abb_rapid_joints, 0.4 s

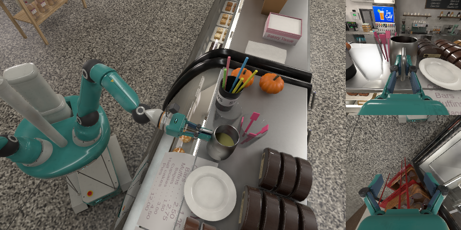R joints -13 28 69 -20 88 14, 525 -197 1069, 0 0 -100, 0 100 0, 96. L joints 19 -1 91 -120 27 -77, 522 589 1314, 70 71 0, 71 -70 0, 8. Torso joints 483. Camera 729 349 1912, -46 24 -85, 43 90 3
T_ROB_R: MoveAbsJ [-12.5,27.8,68.6,-19.6,88.2,14.0], vmax, fine, tool0;
T_ROB_R: g_MoveTo 96.0;
T_ROB_L: MoveAbsJ [19.3,-1.0,90.6,-120.5,27.5,-77.1], vmax, fine, tool0;
T_ROB_L: g_MoveTo 7.6;
Set_torso [482.7];

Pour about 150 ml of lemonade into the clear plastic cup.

T_ROB_R: MoveAbsJ [-12.5,27.8,68.7,-19.5,88.1,13.9], vmax, fine, tool0;
T_ROB_L: MoveAbsJ [19.2,-1.1,90.5,-120.9,27.6,-76.9], vmax, fine, tool0;
T_ROB_L: g_MoveTo 0.4;
